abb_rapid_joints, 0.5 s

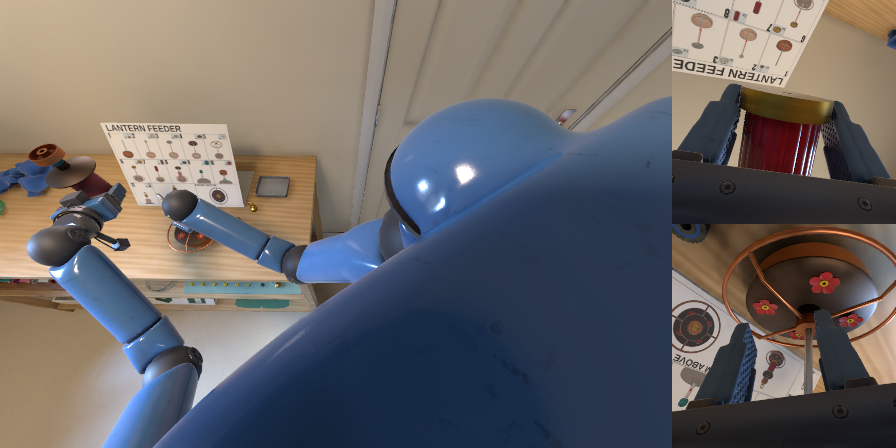R joints -22 30 86 -10 -88 1, 666 -23 952, 49 0 -87, -28 95 -16, 48. L joints -5 30 97 16 -61 -13, 761 97 1123, 87 -32 -37, 35 94 0, 65. Torso joints 674. Base. Camera 76 -49 1584, 35 -37 -86, -73 -68 0
T_ROB_R: MoveAbsJ [-22.0,29.5,86.3,-10.4,-87.9,0.9], vmax, fine, tool0;
T_ROB_R: g_MoveTo 48.1;
T_ROB_L: MoveAbsJ [-5.4,30.2,97.2,15.9,-60.9,-13.5], vmax, fine, tool0;
T_ROB_L: g_MoveTo 64.9;
Set_torso [674.3];
Set_base [0.0,0.0,0.0];

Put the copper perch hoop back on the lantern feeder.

T_ROB_R: MoveAbsJ [-8.1,34.7,80.6,-1.1,-105.5,-40.5], vmax, fine, tool0;
T_ROB_L: MoveAbsJ [-15.8,25.9,103.4,3.4,-61.4,-2.7], vmax, fine, tool0;
T_ROB_L: g_MoveTo 54.0;
Set_base [0.1,0.1,0.0];
